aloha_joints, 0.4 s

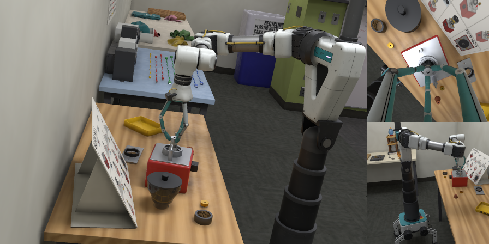R joints 78 35 -85 114 79 -92 151, 520 -75 171, 0 0 -100, 29 -96 0, 20, tips 0 -17 199, 14 8 199, -14 8 200. Torso joints 404. Base. Camera 923 1397 772, -26 -91 -33, -96 23 14
[1.354, 0.616, -1.488, 1.989, 1.377, -1.605, 2.639, 0.11, 0.000, -0.017, 0.199, 0.014, 0.008, 0.199, -0.014, 0.008, 0.200, 0.404, 0.000, 0.000, 0.000]

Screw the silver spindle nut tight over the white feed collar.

[1.364, 0.618, -1.499, 1.989, 1.384, -1.596, 2.390, 0.15, 0.000, -0.019, 0.199, 0.017, 0.009, 0.199, -0.017, 0.009, 0.200, 0.404, 0.000, 0.000, 0.000]
